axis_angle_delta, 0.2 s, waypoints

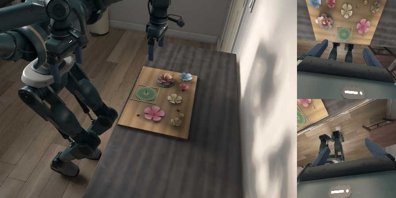R 294 -297 331, 0 0 -100, 0 -100 0, 110. L 481 32 272, 0 0 -100, 0 -100 0, 110. Base. Camera 761 -856 832, -24 71 -67, 93 36 5

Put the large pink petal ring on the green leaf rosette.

right position: -0.1 0.1 0.1; rotation: -0.87 -0.49 0.07 0.1
left position: -0.1 0.0 0.1; rotation: -0.44 -0.90 0.02 0.1
base: 3.0 -2.6 -4.4
